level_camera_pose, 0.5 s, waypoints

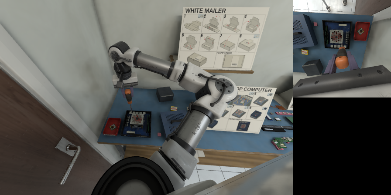R -99 366 387, 1 100 0, -98 1 -21, 31. Base. Head -16 45. Camera 620, 0 71 71, 100 0 0
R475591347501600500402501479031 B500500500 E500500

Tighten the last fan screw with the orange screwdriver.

R475593347500600501438501421021
